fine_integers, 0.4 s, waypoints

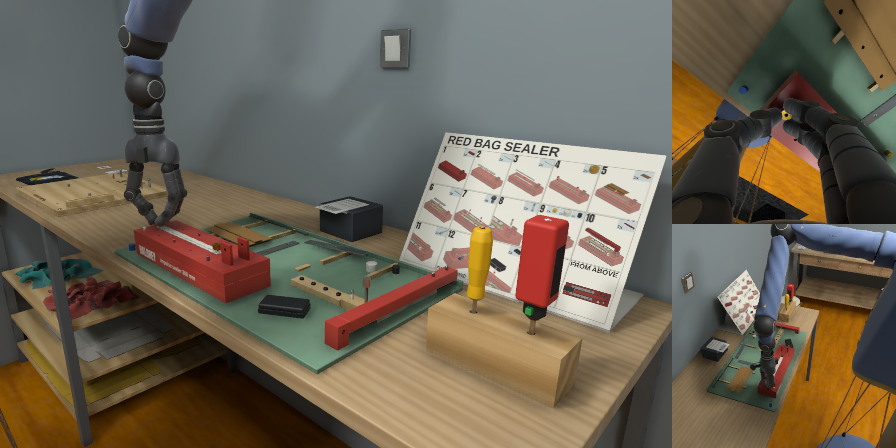R 532 157 97, -1 -1 -100, 77 -64 0, 0, tips 0 -14 176, 15 9 177, -15 10 178. Camera 261 -917 406, 54 79 -30, 82 -57 0
53246,15714,9658,28396,13395,-195,27,0,-1375,17593,1517,853,17736,-1517,952,17756

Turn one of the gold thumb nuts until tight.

53494,15862,9555,31351,709,-87,0,0,-1128,17451,1517,788,17681,-1517,829,17710
